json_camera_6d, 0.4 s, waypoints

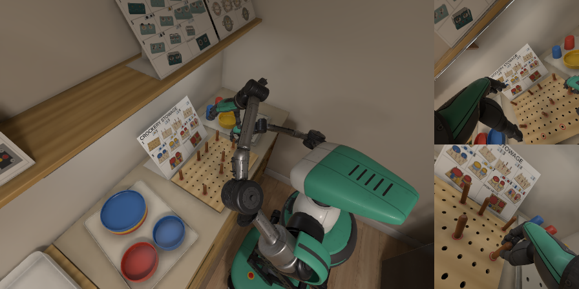R 109 -23 1247, -19 63 76, -82 -52 23, 8, tips 16 39 125, 22 64 127, 2 59 125, -10 40 66, -21 39 60. L 39 -98 840, -4 66 75, 83 44 -34, 96, tips 15 12 123, 21 -106 124, 4 -106 125, -13 -107 122, -28 -104 102. Base. Camera 1895, 4 -65 -75
{"right": {"position": [0.109, -0.023, 1.247], "rotation": [-0.540, 0.579, -0.611, -0.821, -0.522, 0.231], "gripper": 0.008, "thumb": [0.016, 0.039, 0.125], "index": [0.022, 0.064, 0.127], "middle": [0.002, 0.059, 0.125], "ring": [-0.010, 0.040, 0.066], "little": [-0.021, 0.039, 0.060]}, "left": {"position": [0.039, -0.098, 0.840], "rotation": [0.552, -0.614, 0.563, 0.833, 0.436, -0.341], "gripper": 0.096, "thumb": [0.015, 0.012, 0.123], "index": [0.021, -0.106, 0.124], "middle": [0.004, -0.106, 0.125], "ring": [-0.013, -0.107, 0.122], "little": [-0.028, -0.104, 0.102]}, "base": [0.000, 0.000, 0.000]}

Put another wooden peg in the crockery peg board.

{"right": {"position": [0.109, -0.020, 1.250], "rotation": [-0.540, 0.579, -0.611, -0.821, -0.523, 0.230], "gripper": 0.000, "thumb": [0.014, 0.049, 0.121], "index": [0.021, 0.058, 0.125], "middle": [0.003, 0.052, 0.121], "ring": [-0.010, 0.040, 0.065], "little": [-0.021, 0.039, 0.060]}, "left": {"position": [0.040, -0.098, 0.840], "rotation": [0.552, -0.614, 0.564, 0.833, 0.436, -0.341], "gripper": 0.096, "thumb": [0.015, 0.012, 0.123], "index": [0.021, -0.106, 0.124], "middle": [0.004, -0.106, 0.125], "ring": [-0.013, -0.107, 0.122], "little": [-0.028, -0.104, 0.102]}, "base": [0.000, 0.000, 0.000]}
